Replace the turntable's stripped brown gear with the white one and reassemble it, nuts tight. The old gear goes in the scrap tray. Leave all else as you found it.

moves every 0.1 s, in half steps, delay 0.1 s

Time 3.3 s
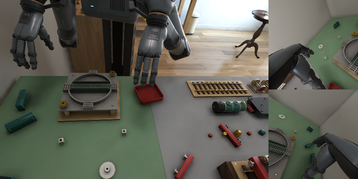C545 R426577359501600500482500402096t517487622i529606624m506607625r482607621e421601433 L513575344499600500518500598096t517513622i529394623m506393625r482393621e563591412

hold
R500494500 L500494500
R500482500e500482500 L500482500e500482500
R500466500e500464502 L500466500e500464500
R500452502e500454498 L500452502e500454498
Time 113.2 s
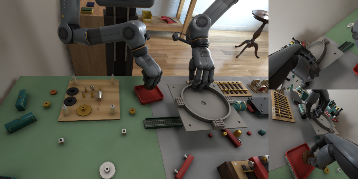C545 R527605363500600500575500434003t517532623i524558625m506544566r487542560e432586417 L567596356503597476489524596020t516474623i525438625m506438624r486433621e619519453

R504556502
R498552502
R496536502
R498524500
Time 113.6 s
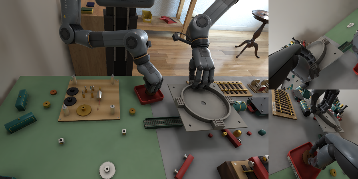C545 R529614363500600500575500434003t517532623i524558625m506544566r487542560e432586419 L567596356502597476489524596020t516474623i525438625m506438624r486433621e619519453

R500514500
R500506500
hold
hold
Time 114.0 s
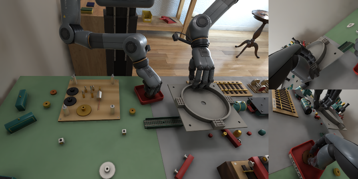C545 R529618363500600500575500434003t517532623i524558624m506544566r487542560e432586420 L567596356502597476489524596020t516474623i525438625m506438624r486433621e619518453

Rt501503500i500498500m500500501
Rt500499500i500499500m500500499
Ri500501500m500500499
Rt500498500i500502500m500500499
Rt500498500i500503500
Rt500497500i500503500m500500501
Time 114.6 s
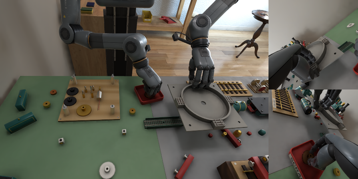C545 R529618363500600500575500434006t517530624i525560625m506544566r487542560e432586420 L567596356502597476489524596020t516474623i525438625m506438624r486433621e619519453

Rt500496500i500504500
Rt500496500i500504500
hold
Rt500497500i500503500
hold
R500498500t501499500
R500490500i500503500m500500508r500499507
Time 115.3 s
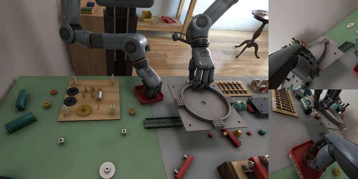C545 R529618363500600500575500434012t517525623i525564624m506544567r487542560e432586420 L567596356502597476489524596020t516474623i525438625m506438624r486433621e619519453

R500480500t500505499i500498499r500499506
R500466502t500509498i499493498m500500503r500499503
R500450502t499502500i500500501m500500502r500500502
R500438500t500500501i500502501
